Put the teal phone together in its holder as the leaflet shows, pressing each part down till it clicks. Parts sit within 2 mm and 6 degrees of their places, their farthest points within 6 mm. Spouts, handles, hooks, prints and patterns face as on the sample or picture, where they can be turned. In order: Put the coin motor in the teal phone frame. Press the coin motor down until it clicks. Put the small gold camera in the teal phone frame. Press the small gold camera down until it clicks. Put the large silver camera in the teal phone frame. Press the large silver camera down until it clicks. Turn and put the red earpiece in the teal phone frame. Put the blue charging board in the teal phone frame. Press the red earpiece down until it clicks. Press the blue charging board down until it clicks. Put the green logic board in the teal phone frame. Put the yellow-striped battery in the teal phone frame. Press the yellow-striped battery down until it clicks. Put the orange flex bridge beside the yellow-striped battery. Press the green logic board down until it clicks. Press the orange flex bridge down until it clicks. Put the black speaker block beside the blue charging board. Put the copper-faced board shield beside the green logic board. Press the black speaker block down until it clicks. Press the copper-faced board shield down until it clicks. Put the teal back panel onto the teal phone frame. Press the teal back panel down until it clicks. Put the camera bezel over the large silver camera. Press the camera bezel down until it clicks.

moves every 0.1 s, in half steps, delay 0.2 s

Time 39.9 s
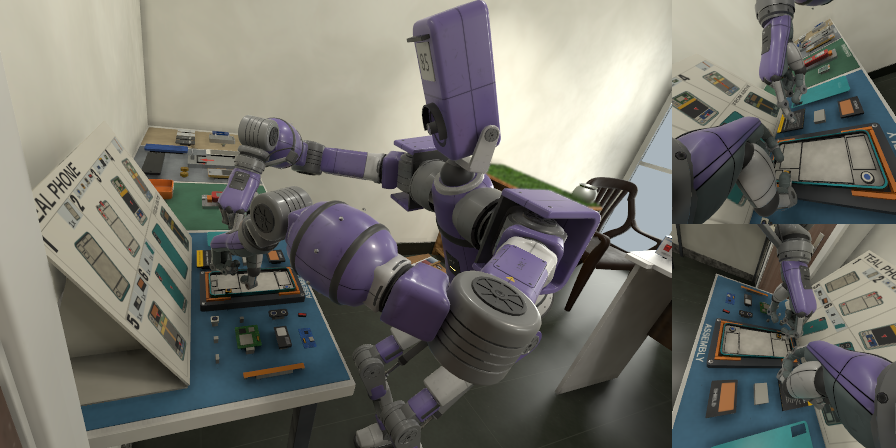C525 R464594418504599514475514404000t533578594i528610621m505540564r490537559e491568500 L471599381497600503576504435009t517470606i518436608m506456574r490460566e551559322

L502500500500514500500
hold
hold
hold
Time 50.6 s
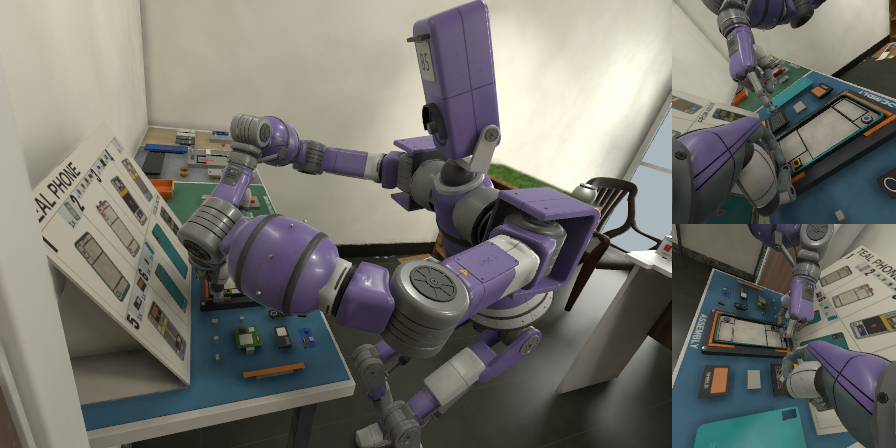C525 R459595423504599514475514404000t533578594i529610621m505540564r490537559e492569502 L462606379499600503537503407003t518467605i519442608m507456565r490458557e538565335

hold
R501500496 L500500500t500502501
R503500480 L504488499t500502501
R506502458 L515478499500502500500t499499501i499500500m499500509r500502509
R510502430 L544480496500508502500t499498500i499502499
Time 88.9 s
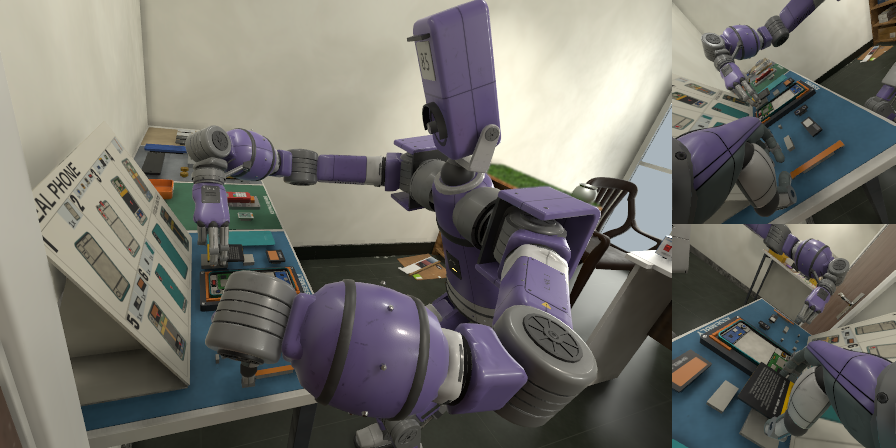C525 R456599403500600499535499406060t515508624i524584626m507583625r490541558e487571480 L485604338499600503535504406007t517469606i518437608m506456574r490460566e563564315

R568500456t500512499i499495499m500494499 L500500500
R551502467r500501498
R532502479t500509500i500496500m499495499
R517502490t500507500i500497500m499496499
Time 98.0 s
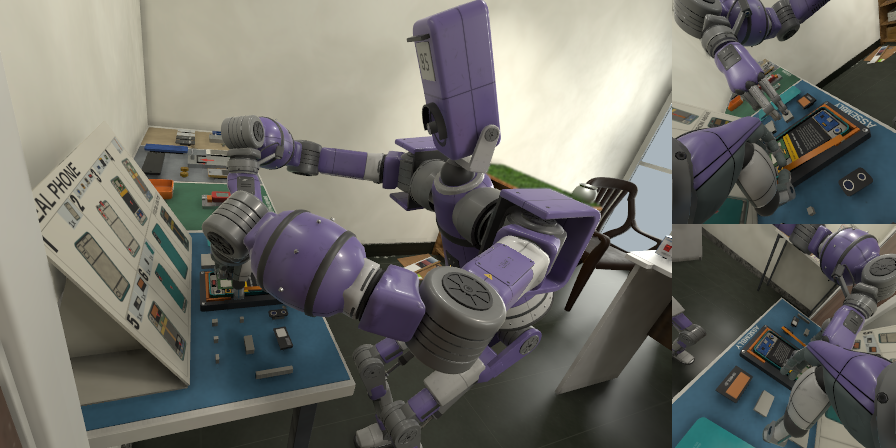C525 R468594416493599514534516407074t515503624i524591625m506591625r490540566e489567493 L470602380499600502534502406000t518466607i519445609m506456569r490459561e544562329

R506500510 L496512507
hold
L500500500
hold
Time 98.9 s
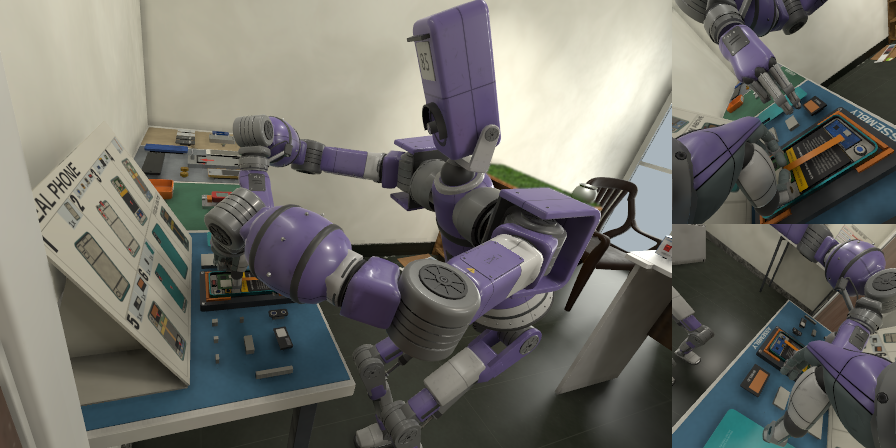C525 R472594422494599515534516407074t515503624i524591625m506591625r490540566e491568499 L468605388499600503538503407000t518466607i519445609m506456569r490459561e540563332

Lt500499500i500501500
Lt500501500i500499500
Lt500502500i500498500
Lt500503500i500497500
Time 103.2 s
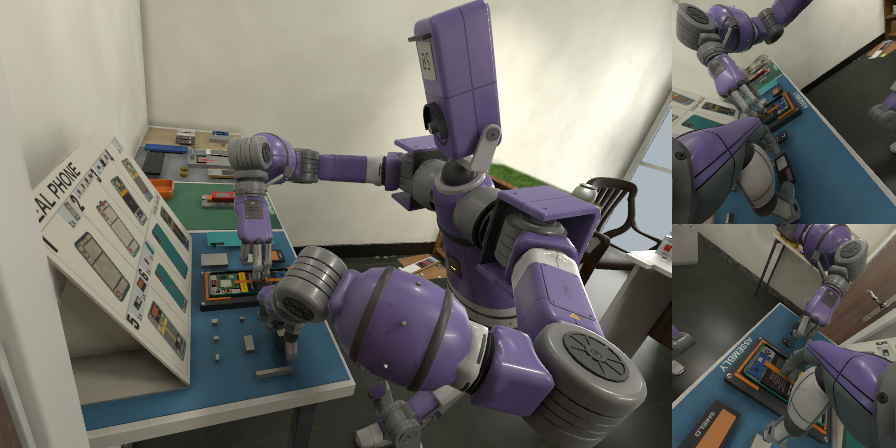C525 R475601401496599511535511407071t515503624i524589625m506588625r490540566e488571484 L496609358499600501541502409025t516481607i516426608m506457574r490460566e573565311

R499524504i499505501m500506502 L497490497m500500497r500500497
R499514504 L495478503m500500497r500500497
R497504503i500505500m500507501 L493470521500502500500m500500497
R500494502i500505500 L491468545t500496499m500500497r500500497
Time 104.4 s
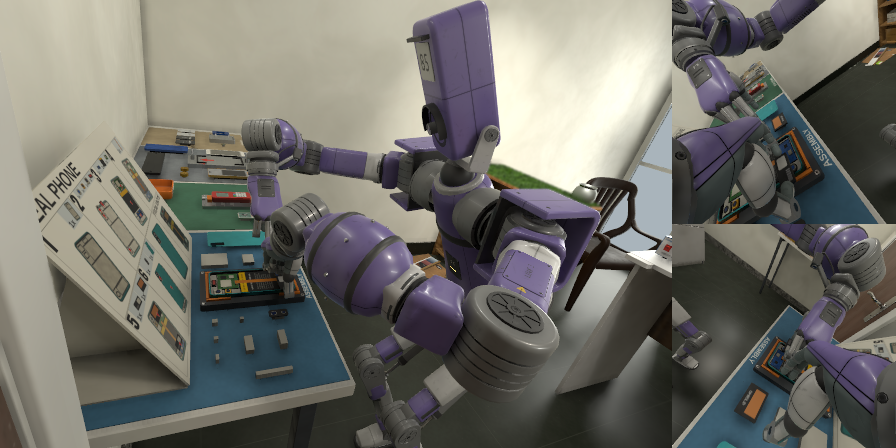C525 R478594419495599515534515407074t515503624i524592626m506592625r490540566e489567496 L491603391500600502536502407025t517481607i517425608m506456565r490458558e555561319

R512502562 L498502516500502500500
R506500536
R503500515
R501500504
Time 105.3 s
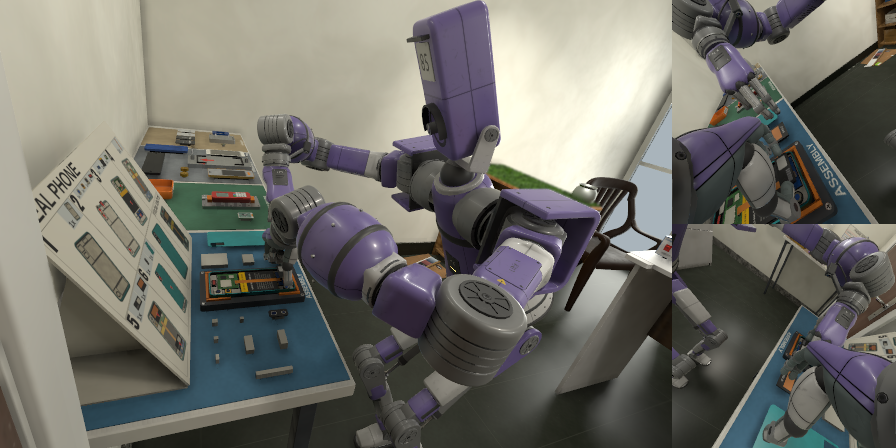C525 R482594436495599515534516407073t515503624i524591626m506591625r490540566e497568514 L490604398500600501534501406025t517481607i517425608m506455564r489458557e549561324

R487500583 L500510500t500497500i500504499
R485500589 Lt500499500i500501500
R487500583 L500502500t500501500i500499500
R491500557 Lt500501500i500498500
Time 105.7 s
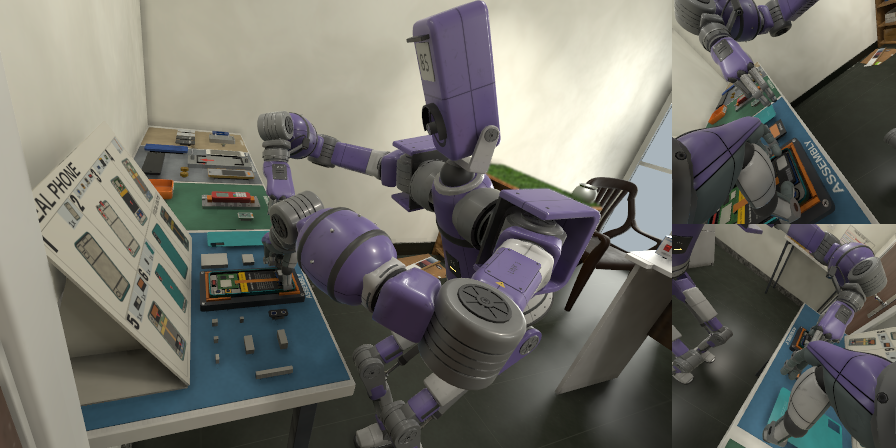C525 R480594447495599515534515407073t515503624i524591626m506591625r490540566e503566523 L490606398500600501534501406025t517481607i517425608m506455564r489458557e549563324

R494500534 Lt500502500i500497500
Lt500503501i500497500
R499500506 L500498502t500502500i500497500
R500500500 L499484506
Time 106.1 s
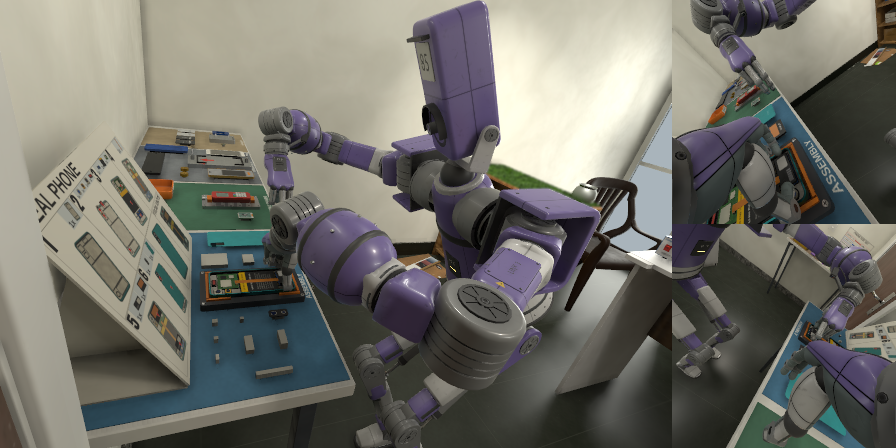C525 R478594460495599514534515407073t515503624i524591626m506591625r490540566e509565531 L490606398500600501534502406027t517482607i517424608m506455564r489458557e549563324

L494472517t500501501i500498501
L485478548t499502502i499498503m500501504r500501504e469480526
L475494578m500501507r500501505e450484546
L470502594t499502501m500501507r501502506e441490560
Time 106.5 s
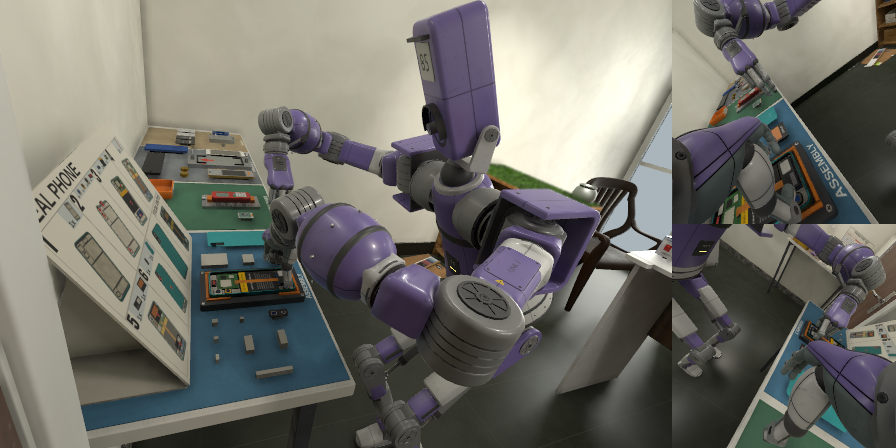C525 R478594461495599515534516407073t515503624i524591626m506591625r490540566e510565531 L489603399499600501534502406031t517484607i517421608m506455564r489458557e548561324

L472504586m500500506r501501505e450496556
L479502563501498502500
L489500538r500500502
L496500516m500500501
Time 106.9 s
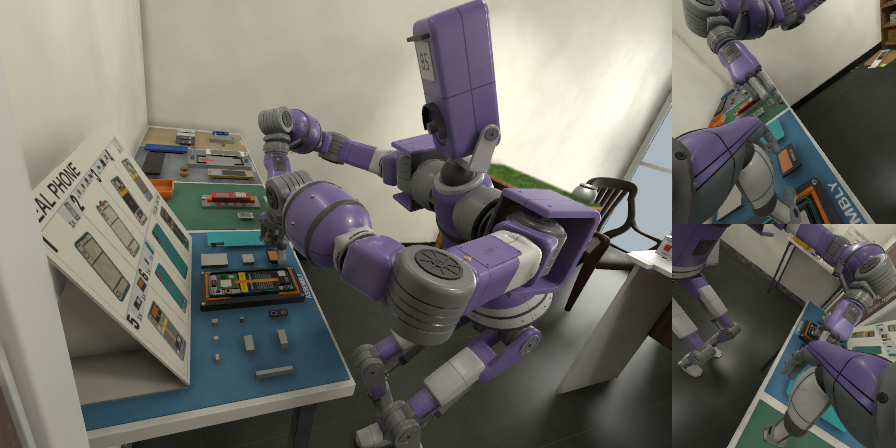C525 R478594461495599515534516407073t515503624i524591626m506591625r490540566e510565531 L484603416500600501534501406033t516487609i516420611m506457572r490460564e537559336

Lr500500501
hold
hold
L498516500
L498530500
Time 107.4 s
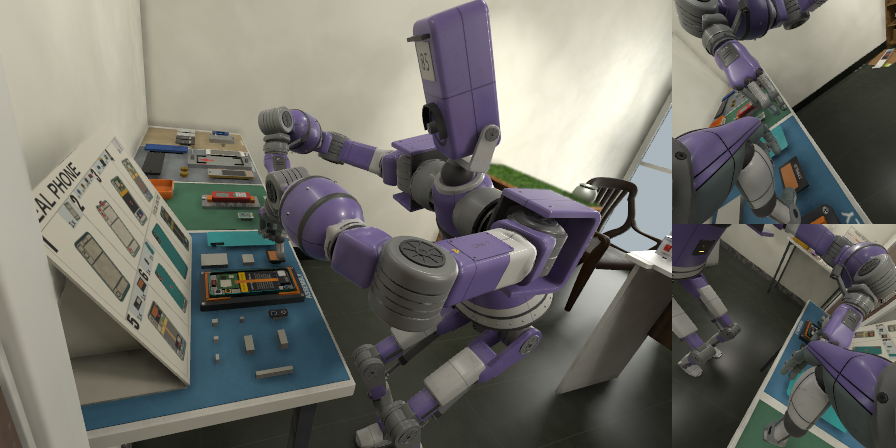C525 R478594461495599515534516407073t515503624i524591626m506591625r490540566e510565531 L482603421499600502535502406034t515487609i516420611m506457574r490460566e535559339

L498534500
L500524498
L500514498498500500500
hold
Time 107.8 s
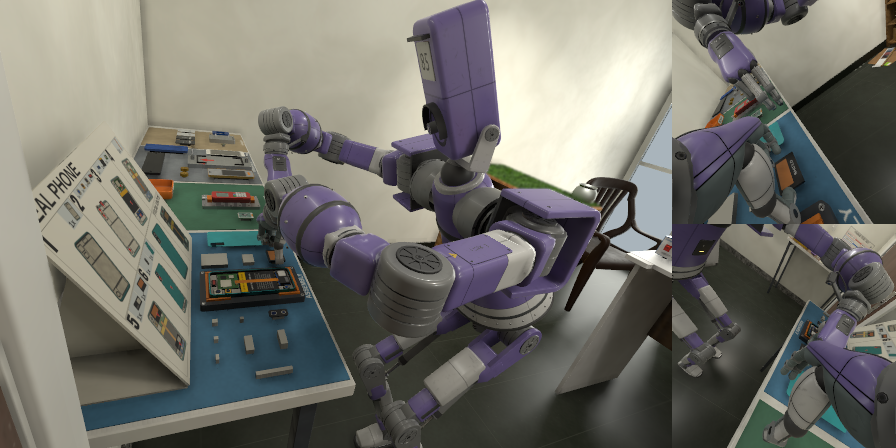C525 R478594461495599515534516407073t515503624i524591626m506591625r490540566e510565531 L482607421499600502535502406034t515487609i516420611m506457574r490460566e535562339

L500502500
Lt500496498i500503497
Lt501494497i501505497
hold
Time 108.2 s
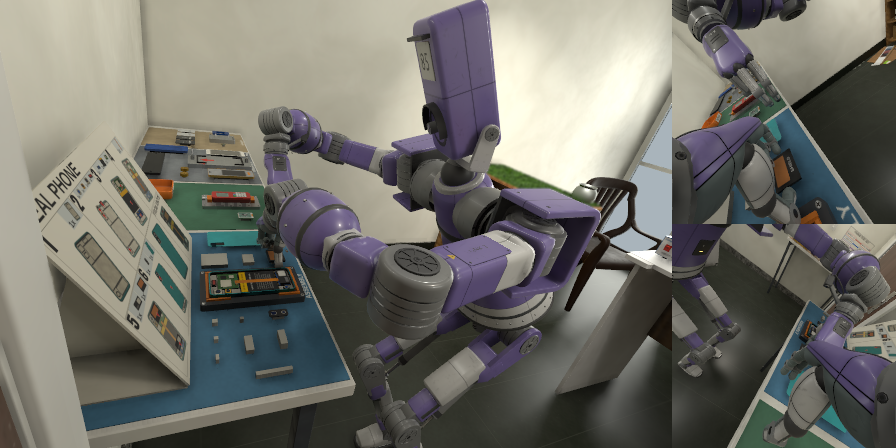C525 R478594461495599515534516407073t515503624i524591626m506591625r490540566e510565531 L482609421499600501535501406033t515487609i516420611m506457574r490460566e535562339

Lt501496499i501504499
Lt500499500i500501500
Lt500497499i500503499m500500498r500500498
R500500498 L500498500t500496499i500504499m500500497r500500497
R504502484 L500488500m500500497
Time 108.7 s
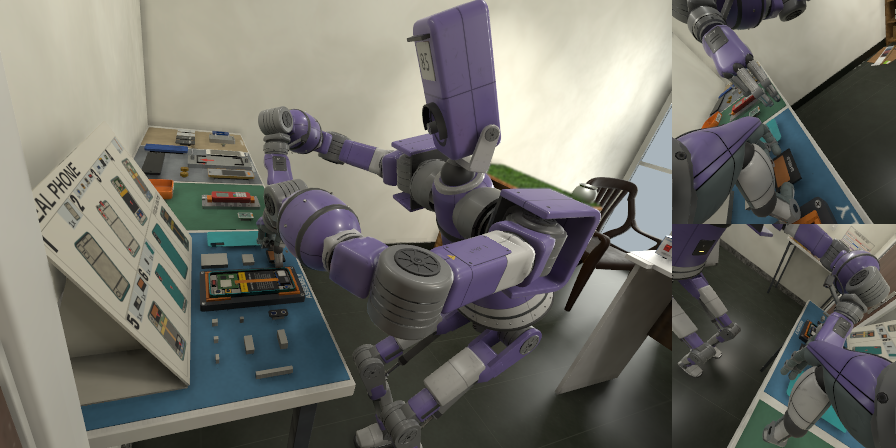C525 R478594461495599515534516407073t515503624i524591626m506591625r490540566e510565531 L482609421499600501535501406027t516482607i516424608m506457574r490460566e535562339

R506502466 L497474497i501505499m500500497r500500497
R509504443 L489468479m500500497r500500497
R512504421 L475468457m500500497
R516504407500500502500 L462482434m500500497r500500497e512496484
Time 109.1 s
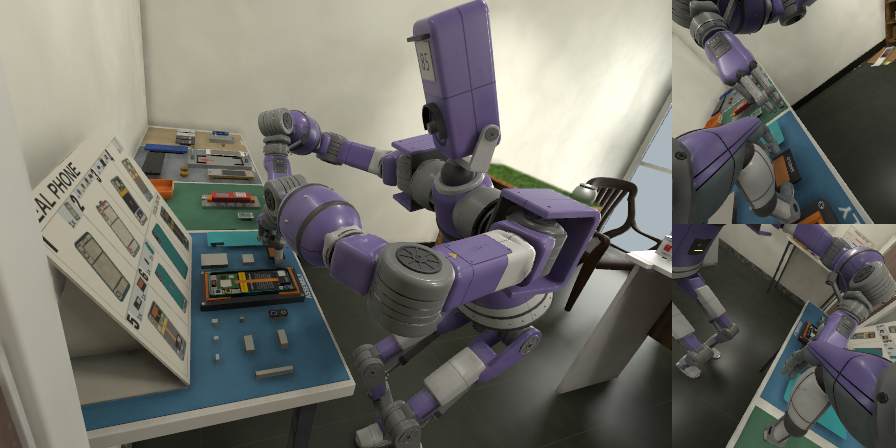C525 R479594456495599515534516407073t515503624i524591626m506591625r490540566e508566529 L482606420499600501535501406026t516481606i516424608m506457570r490460562e535561339

R515504401 L453494419e512502484
R516504399e455504428 L451502412m500500497r500499498e509508490
R517506399 L451504412e506508493
R517506399 L456504424e500506500
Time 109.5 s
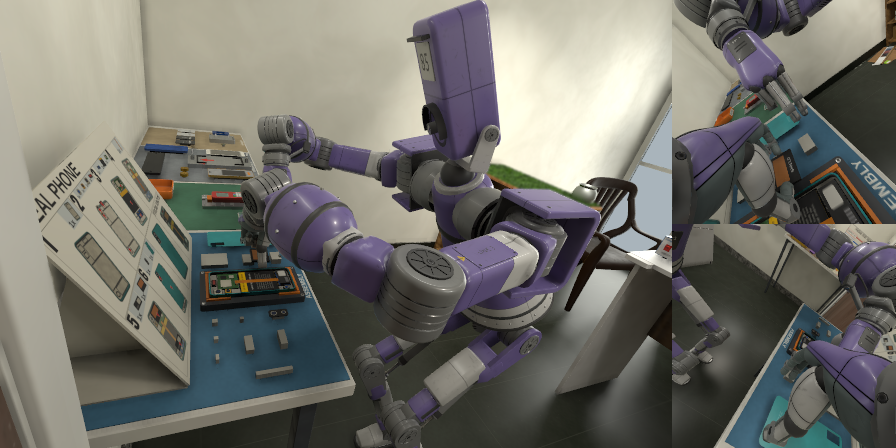C525 R482595437494599515534516407073t515503624i524591626m506591625r490540566e499568517 L474603406499600501535501406026t516481606i517424608m506456567r490460559e537560336

R517508399 L462504436m500499499r500499499e497504503
R515506411 L473502457
R513510429 L484500474500500500500
R506512456 L494500488
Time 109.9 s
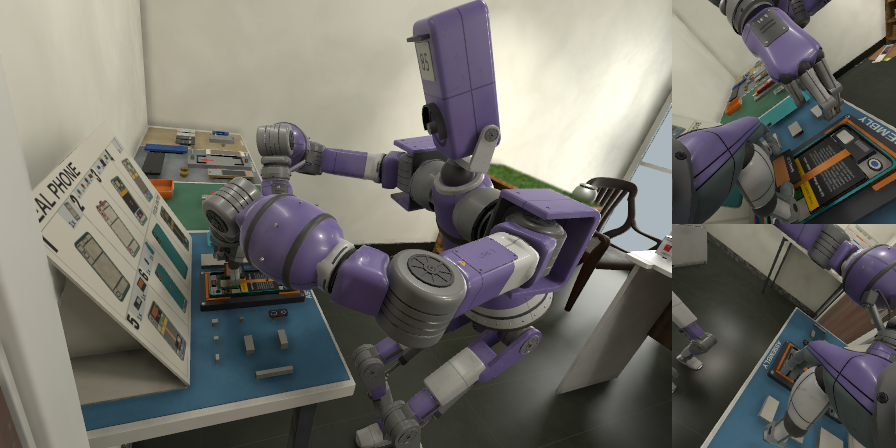C525 R485597416494599515534516408073t515503624i524591626m506591625r490540566e491569501 L465603391499600501535502406026t516481607i517424608m506456565r490458558e537562336

R503516478
R501516494
R500516500
R500516502
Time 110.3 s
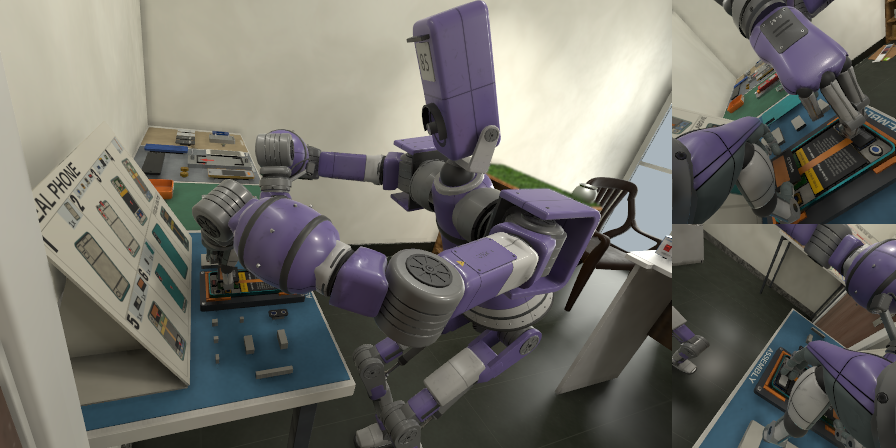C525 R486599408494599515534516407073t515503624i524591626m506591625r490540566e489570491 L464603389499600502535502406027t516481607i517424608m506456564r490458558e537562336

R498524501
R498530501
R497534503i500502500
R497536503m500502501
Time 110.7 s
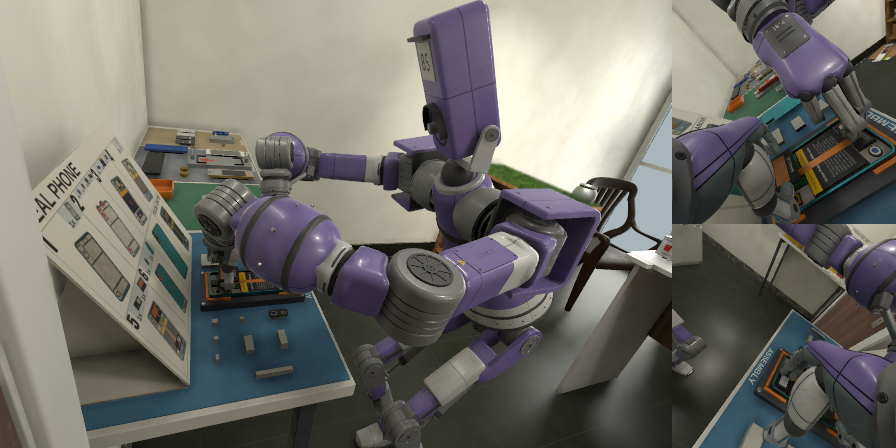C525 R487600408495599512534513407072t515503624i524589625m506589624r490540566e489571492 L464603389499600501535502406027t516481607i517424608m506456564r490458558e537562336

R497536503i500504500m500503501
R497536505i500505500
R497534505i500506500m500504502
R497526505i500507500m500505502
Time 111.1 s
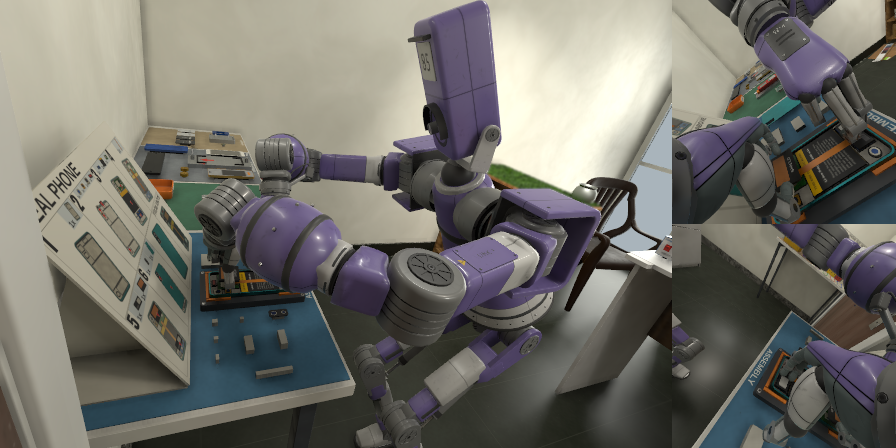C525 R487601407495599510535511407070t515503624i524588625m506588624r490540566e489573493 L464603389499600501535502406027t516481607i517424608m506456564r490458558e537562336

R497516503
R497504503i500507500m500505502
R500492502
R497476503m500504501e496474493
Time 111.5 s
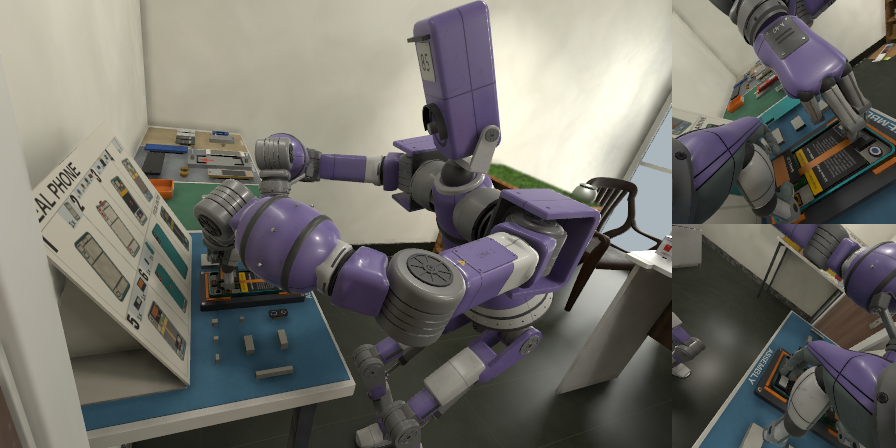C525 R486600408495599511535512407072t515503624i524590625m506590625r490540566e489572493 L464603389499600501535502406027t516481607i517424608m506456564r490458558e537562336

R488464507i500498500
R459468525i500496500m500498499
R430484545m500497499
R408494559
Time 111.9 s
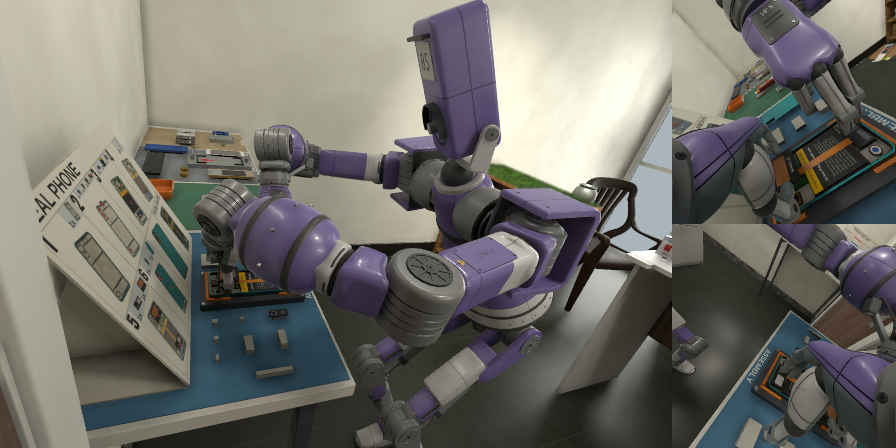C525 R485595409494599514535515407076t515503624i524594625m506594626r490540566e489568492 L464603389499600501535502406027t516481607i517424608m506456564r490458558e537562336

R404498560
R411500555
R423500548
R445500534
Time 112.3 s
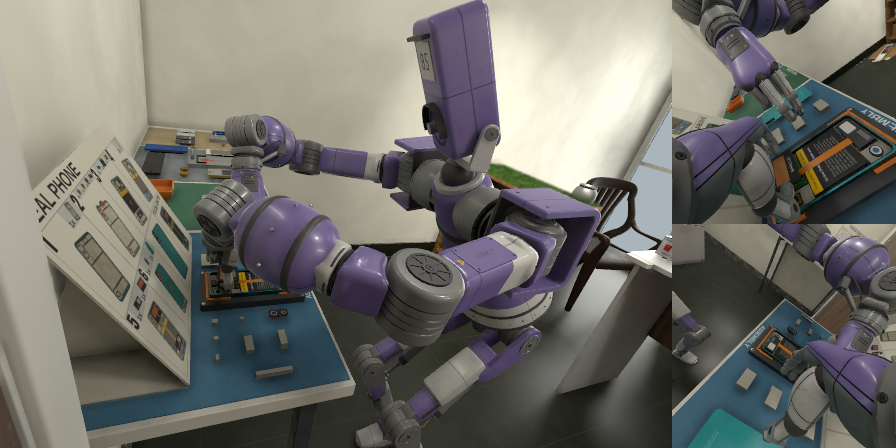C525 R466594421495599514534515407074t515503624i524591625m506592625r490540566e489567496 L464603389499600501535502406027t516481607i517424608m506456564r490458558e537562336

R468500521
R486500509
hold
hold
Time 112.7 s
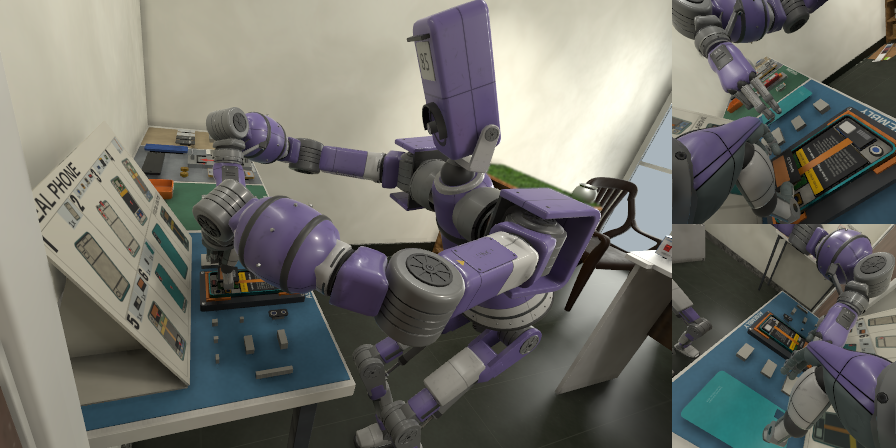C525 R456594427495599514534515407074t515503624i524591625m506592625r490540566e489566496 L464603389499600501535502406027t516481607i517424608m506456564r490458558e537562336

hold
L500506500500496500500
L500512500500492500500
L500514500
L500510500t500497500i500504499
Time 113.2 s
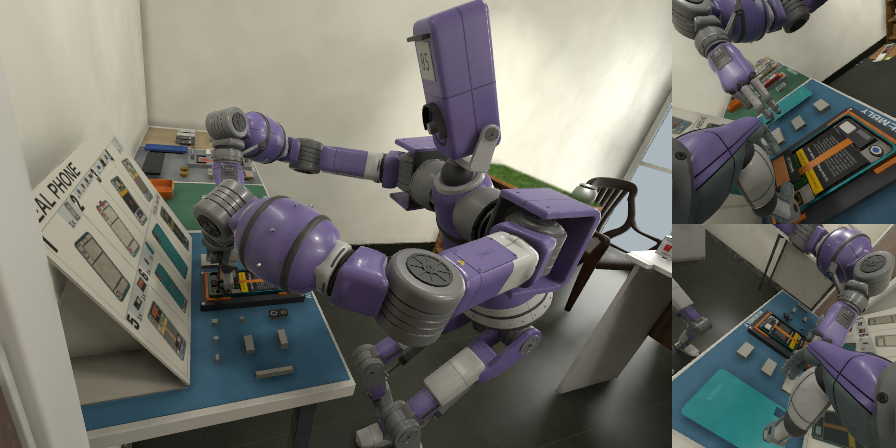C525 R456594427494599515534516407074t515503624i524591625m506592625r490540566e489566496 L464604389499600502536502407027t516481607i517424608m506456564r490458558e537562336

L500506500t500499500i500501500
Lt500501500i500499500
Lt499501500i500498500
Lt499502500i500497500
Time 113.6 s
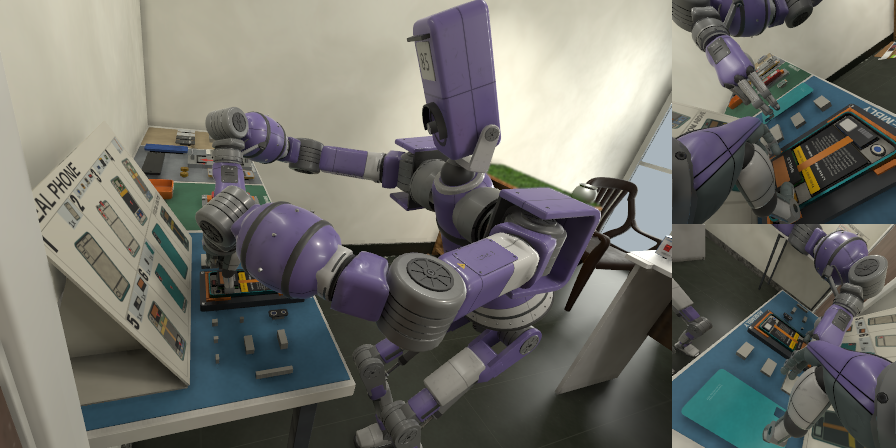C525 R456594427494599515534516407074t515503624i524591625m506592625r490540566e489566496 L464606389499600501538502408027t516482607i516424608m506456564r490458558e537563336

Lt500502501i500498500m500501504r500501503
Lm500500506r500501505
Lt501501500m500501507r500501506
Lt500502501i499499501m500500506r500501505
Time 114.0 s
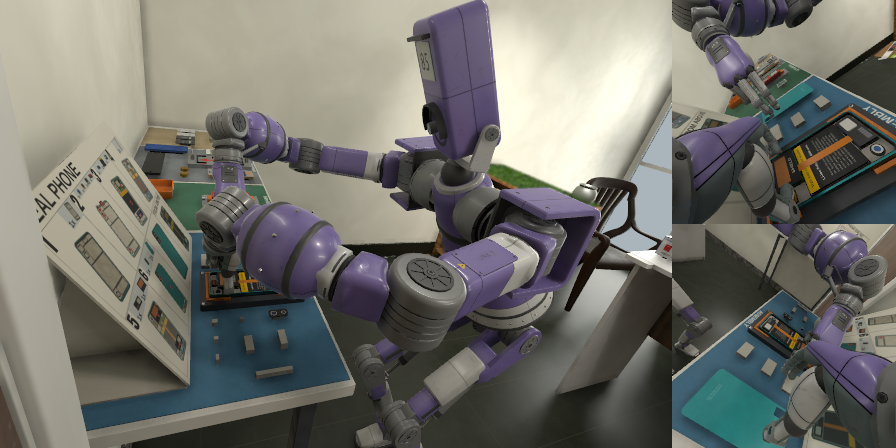C525 R456594427494599515534516407074t515503624i524591625m506592625r490540566e489566496 L464606389499600501538502408030t515483607i516421608m506456565r490458558e537563336

L500498500
L500496500r500500502
L502486499500496500500i500500501
L507476497500492500500t501497498i501503499m500500501
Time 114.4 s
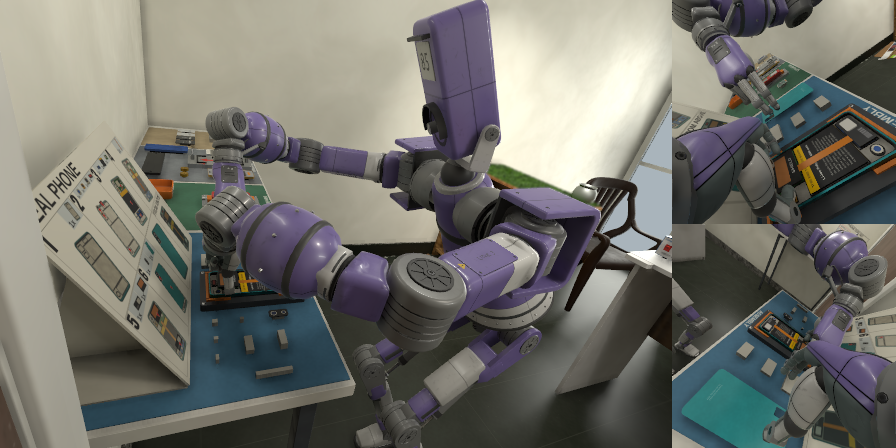C525 R456594427494599515534516407074t515503624i524591625m506592625r490540566e489566496 L464606389499600501538502408031t516485608i516421608m506457573r490460565e537563336

L512480493500480502500t500499500i500502500
L519492488500470500500t500497500i500504499m500500499r500500499
L524500485500462500500t500497499i500503499m499500500r500500501
L526500486500460500500i500501500m500500499r499500500e540482462
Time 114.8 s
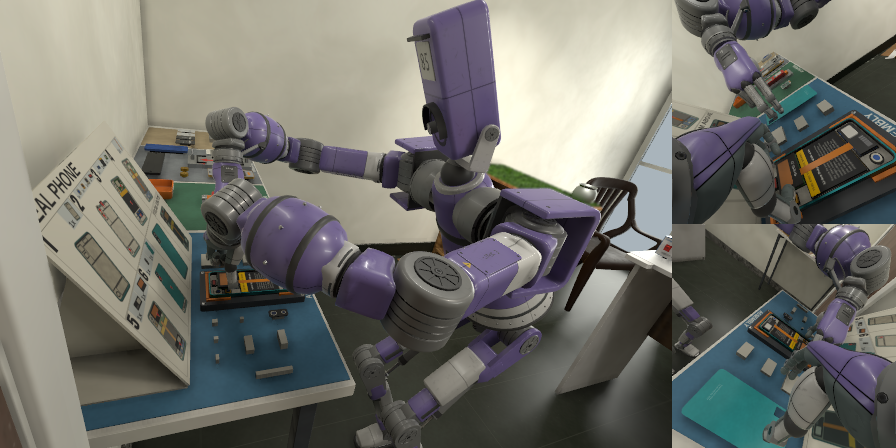C525 R456594427494599515534516407074t515503624i524591625m506592625r490540566e489566496 L465602388499600501544502410029t516484607i516422608m506456574r490460566e539561333

L526500486500460500500t500500499i500501500m500500501r500500501e536478467
L526502486500460500500t500500499i500501500e538480468
Re499496504 L526502486502460500500t500498500i500504499m500500499r500500499e535484475
R501500496 L524502485502462500500t500499500i500501500m500500501r500501500
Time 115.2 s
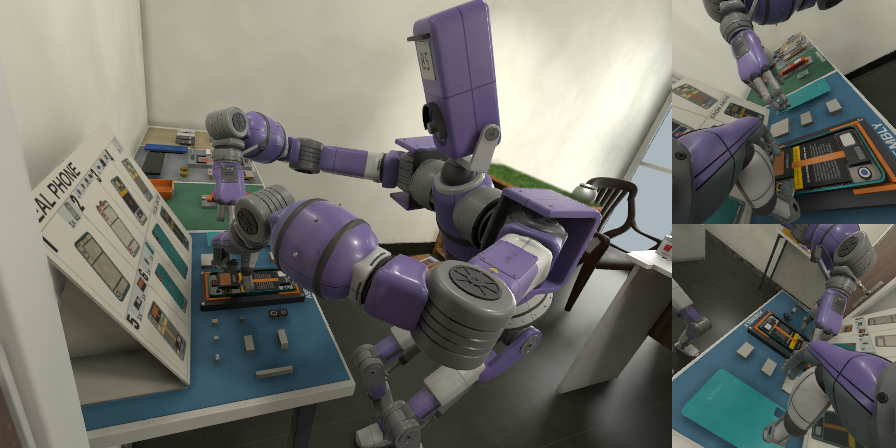C525 R456594427494599515534516407074t515503624i524591625m506592625r490540566e489566496 L470602385498600501567502426026t516481607i516424608m506456574r490460566e547558326

R503498480 L524500485500462500500m500500501r500500501
R506502458 L526502486500460498500m500500501r500500501
R510502430 L526500486500460500500i500499500
R515502409 L524502485500460500500
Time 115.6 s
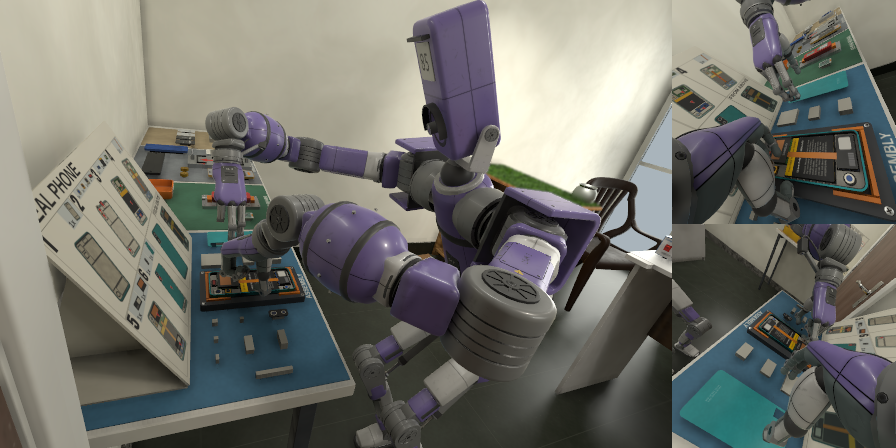C525 R456594426494599515534516407074t515503624i524591625m506592625r490540566e489566495 L475603382498600501585502447024t516480606i516427608m506456575r490460566e554555321

R517502399 L526502486500460500500
R515502409 L524502485500460500500
R511502437e497490450 L524502487500462500500e509490496
R508502459 L526500488500460500500
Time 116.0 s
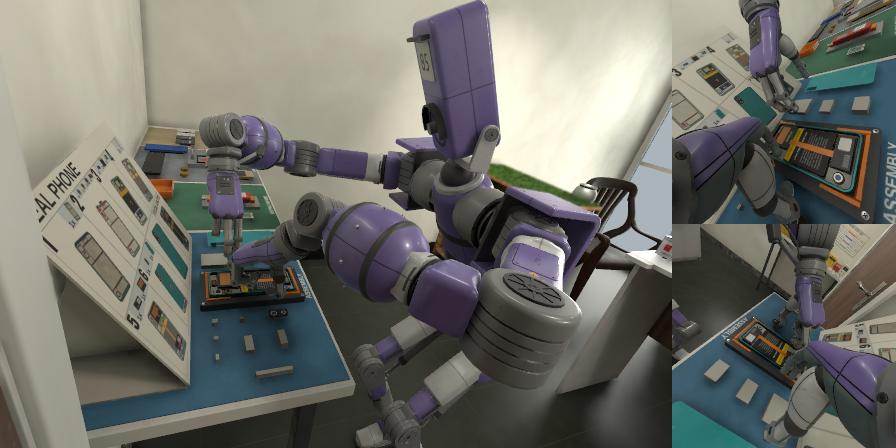C525 R459594409495599515535516407074t515503624i524591625m506592625r490540566e487565482 L480603379497600500596502473025t516481606i516426608m506456575r490460566e558554318

R502500482 L526500486500460500500
L526502486500460498500
L524502485500460498500
L524502487500462500500
